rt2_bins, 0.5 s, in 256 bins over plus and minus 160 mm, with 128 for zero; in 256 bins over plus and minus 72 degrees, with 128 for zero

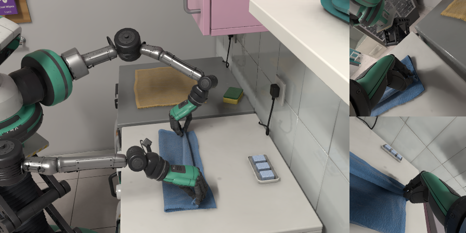R 682 220 38, 25 16 -95, 70 65 29, 0, tips 14 41 125, 21 55 127, 3 53 126, -12 47 122, -27 49 109. L 433 473 29, 2 1 -100, 74 67 2, 0, tips 15 -34 124, 22 -48 125, 4 -47 125, -13 -47 122, -28 -49 109. Camera 1142 -403 786, -55 65 -53, 78 62 -5

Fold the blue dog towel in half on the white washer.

0 128 128 127 128 128 128 255 128 128 128 128 128 128 128 128 128 128 128 128 128 128 128 128 128 128 128 128 128 255 128 128 128 128 128 128 128 128 128 128 128 128 128 128 128
